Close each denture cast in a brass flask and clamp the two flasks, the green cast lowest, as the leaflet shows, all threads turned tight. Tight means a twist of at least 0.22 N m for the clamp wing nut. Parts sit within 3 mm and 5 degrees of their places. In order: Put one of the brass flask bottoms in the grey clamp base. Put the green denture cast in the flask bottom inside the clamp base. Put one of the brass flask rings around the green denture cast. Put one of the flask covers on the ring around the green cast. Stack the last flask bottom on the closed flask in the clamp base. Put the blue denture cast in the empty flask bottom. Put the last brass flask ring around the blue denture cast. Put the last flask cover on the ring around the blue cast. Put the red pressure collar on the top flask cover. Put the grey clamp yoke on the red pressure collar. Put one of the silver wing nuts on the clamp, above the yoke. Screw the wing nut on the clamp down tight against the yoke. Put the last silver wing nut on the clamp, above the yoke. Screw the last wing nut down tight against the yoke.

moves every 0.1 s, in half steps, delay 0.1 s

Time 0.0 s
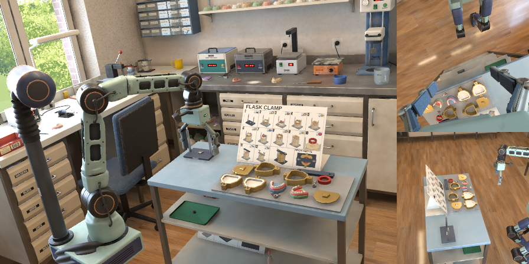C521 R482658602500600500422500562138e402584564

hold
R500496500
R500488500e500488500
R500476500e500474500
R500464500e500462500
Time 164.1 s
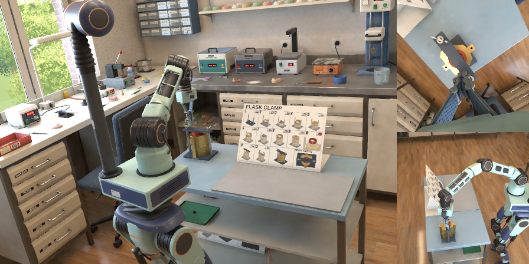C521 R465681751500600500422500438000e466586666

R445500481
R444500507
R452500533
R467502547
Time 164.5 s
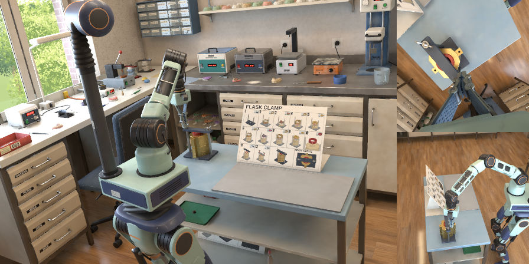C521 R456681746501600500422501438000e464581664

R493502555
R520502553
R542500540
R553500520
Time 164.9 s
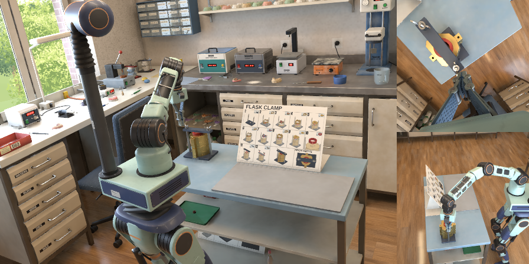C521 R453681757500600499422500438000e459592672

R556500493
R549500469
R532500451
R509500444
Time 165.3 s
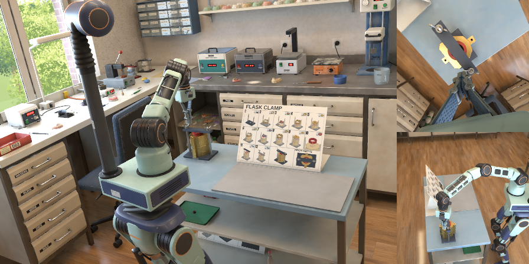C521 R464681757500600500422500438000e464593670

R479500448
R458500460
R446500483
R444500507
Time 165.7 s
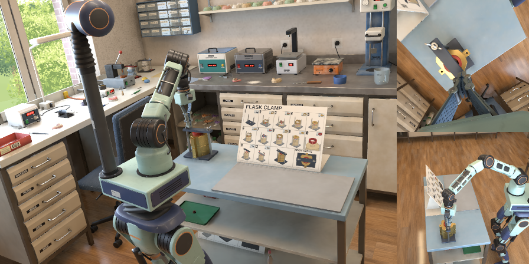C521 R462681746500600500422501438000e466581663

R454500532
R467500547
R495500554
R517502548
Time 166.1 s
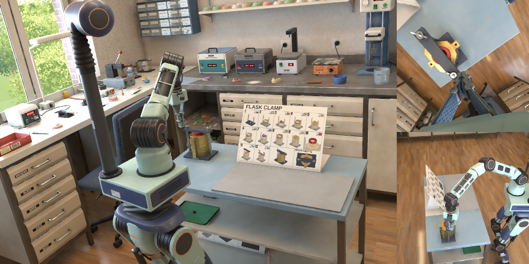C521 R452681751500600500422500438000e460585668

R508502533
R490502518502500499540
R487502505502500499540
R497500502502500499540
